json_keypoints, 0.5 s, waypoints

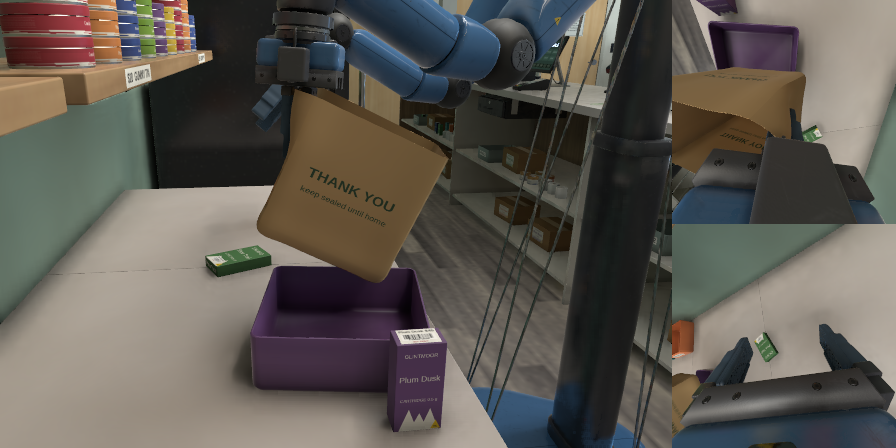R 675 2 233, 66 24 -71, -4 -93 -36, 94. L 635 432 251, 8 6 -99, 95 -30 6, 5. Camera 671 1086 374, -12 -94 -32, -99 13 0
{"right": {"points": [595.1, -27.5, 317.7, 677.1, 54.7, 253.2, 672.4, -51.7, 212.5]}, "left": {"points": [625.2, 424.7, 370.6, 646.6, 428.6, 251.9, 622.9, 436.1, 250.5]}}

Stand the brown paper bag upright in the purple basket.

{"right": {"points": [595.0, -27.7, 317.7, 677.0, 54.6, 253.2, 672.3, -51.8, 212.4]}, "left": {"points": [616.9, 453.3, 370.4, 637.1, 460.0, 251.9, 617.5, 463.4, 250.4]}}
